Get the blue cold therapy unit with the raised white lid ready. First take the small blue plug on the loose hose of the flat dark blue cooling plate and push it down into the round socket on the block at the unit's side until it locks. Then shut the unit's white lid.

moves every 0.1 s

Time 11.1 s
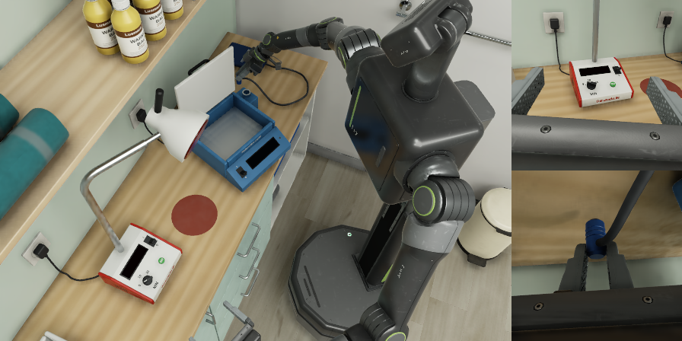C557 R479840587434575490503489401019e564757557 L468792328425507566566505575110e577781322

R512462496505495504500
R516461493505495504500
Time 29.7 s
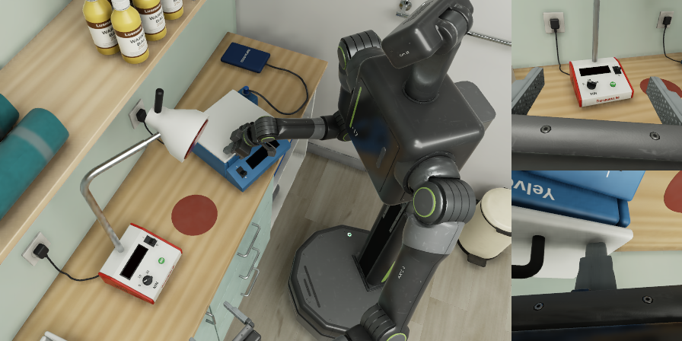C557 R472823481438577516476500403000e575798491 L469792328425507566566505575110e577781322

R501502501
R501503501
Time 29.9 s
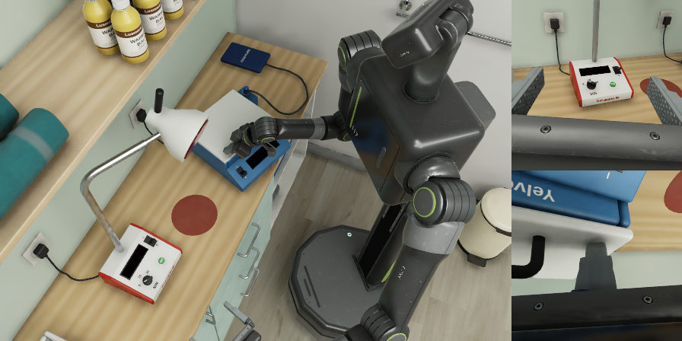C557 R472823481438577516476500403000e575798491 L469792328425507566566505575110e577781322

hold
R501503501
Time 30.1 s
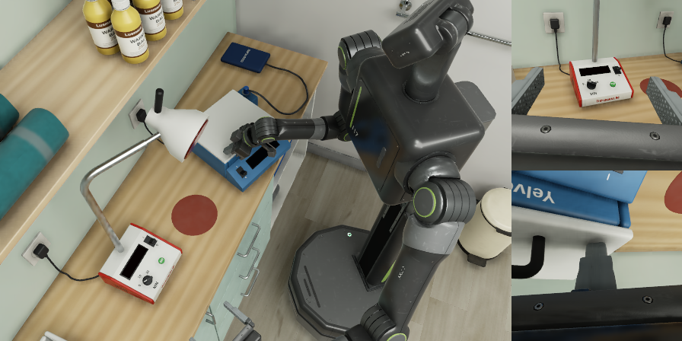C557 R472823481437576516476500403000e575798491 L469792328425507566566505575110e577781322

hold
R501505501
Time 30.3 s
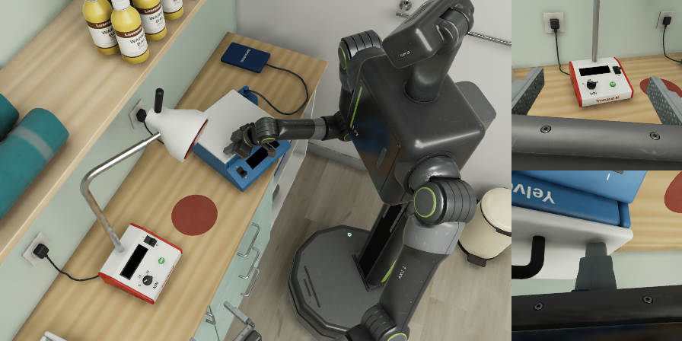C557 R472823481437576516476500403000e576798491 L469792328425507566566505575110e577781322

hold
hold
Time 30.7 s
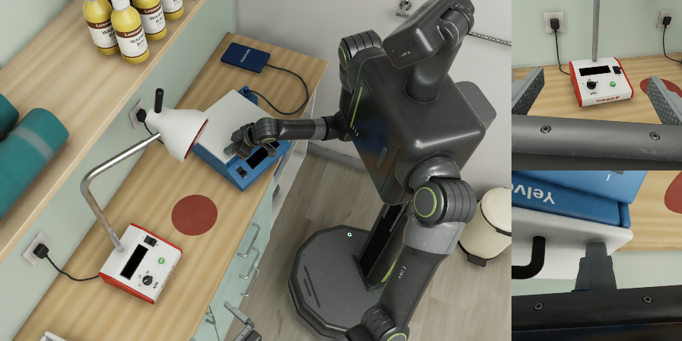C557 R473823481437576516476500403000e576798491 L469792328425507566566505575110e577781322

R509473495500500500540
R515463492500500500540
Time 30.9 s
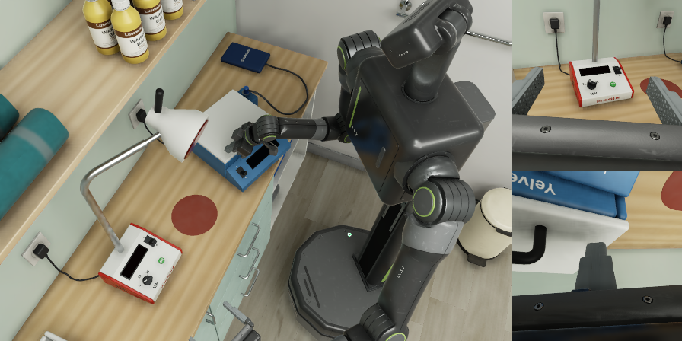C557 R474818479437576516476500403002e576798489 L468792328425507566566505575110e577781322

R519462490500500501540
R520467489500500501540
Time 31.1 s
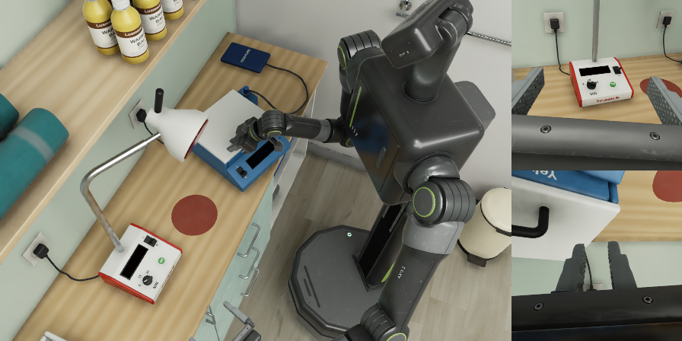C557 R478809477437576516476500403031e578798484 L469792328425507566566505575110e577781322

R516477491500500500540
R510485495500500500540
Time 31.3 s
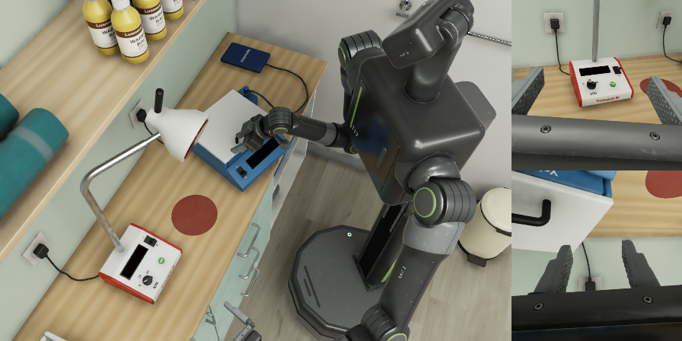C557 R482804475437576516476500403059e580798477 L469792328425507566566505575110e577781322

R505493499500500501540
R502498501500500500536
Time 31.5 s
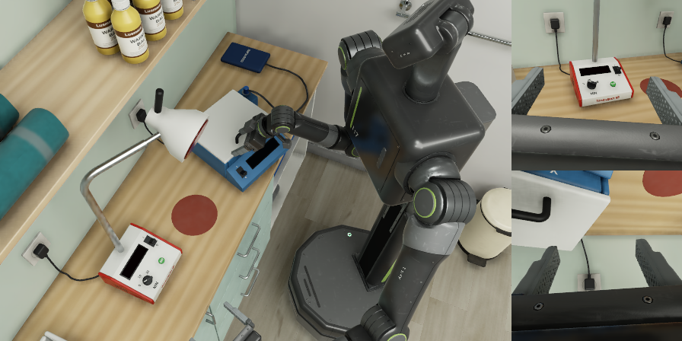C557 R483802474436576516476500403088e580798475 L469792328425507566566505575110e577781322

hold
L501499501
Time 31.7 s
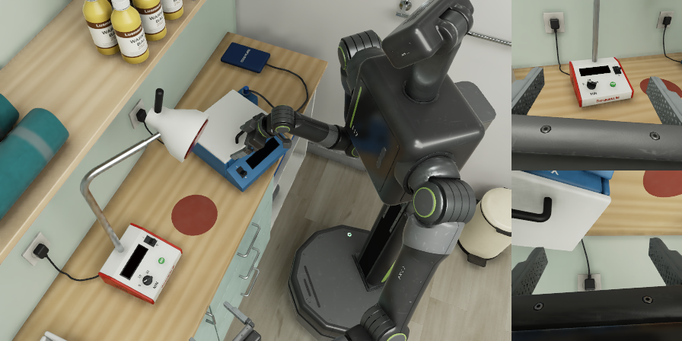C557 R483802474437576516476500403110e580798475 L469792328425507566566505575110e577781322

hold
hold
R500500501
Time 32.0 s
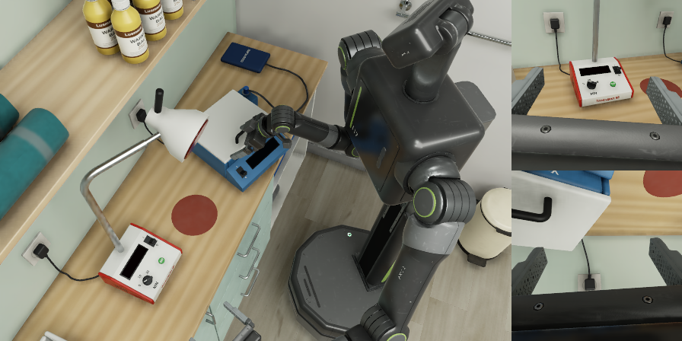C557 R483802474437576516476500403110e580798475 L469792328425507566566505575110e577781322

R500500502
hold
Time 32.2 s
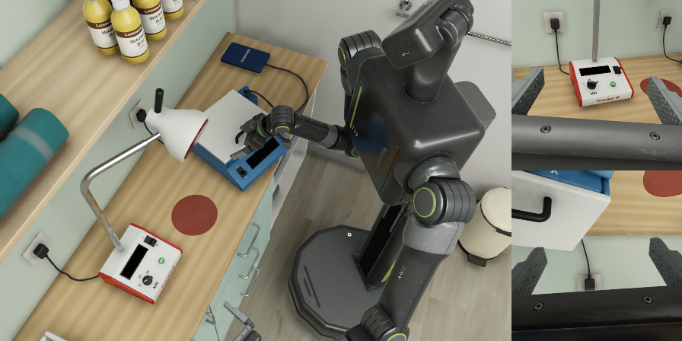C557 R483802474437576516476500403110e580798475 L469792328425507566566505575110e577781322

hold
hold
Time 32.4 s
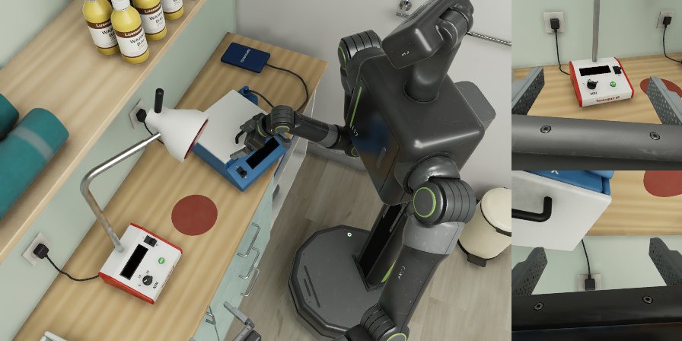C557 R483802474437576516476500403110e580798475 L469792328425507566566505575110e577781322

hold
hold
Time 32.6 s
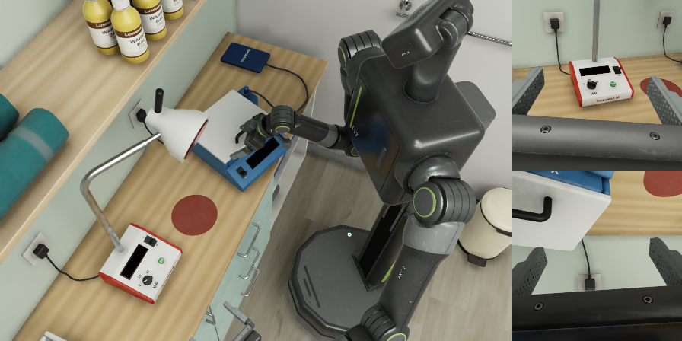C557 R483802474437576516476500403110e580798475 L469792328425507566566505575110e577781322

hold
hold
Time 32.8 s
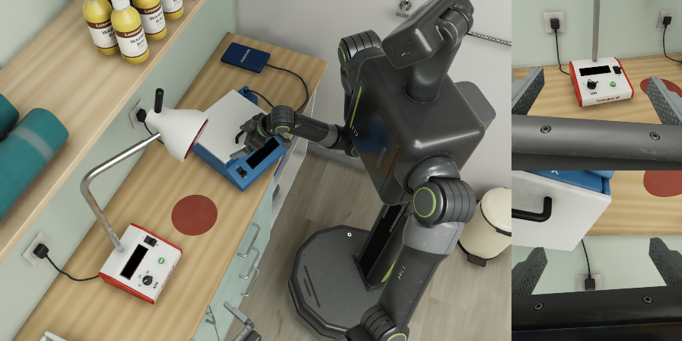C557 R483802474437576516476500403110e580798475 L469792328425507566566505575110e577781322

hold
hold
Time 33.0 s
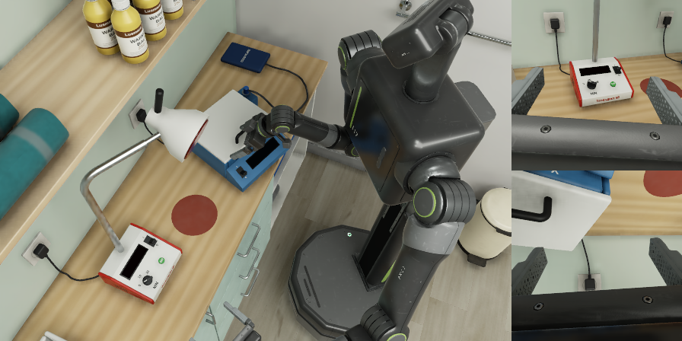C557 R483802474437576516476500403110e580798475 L469792328425507566566505575110e577781322

done
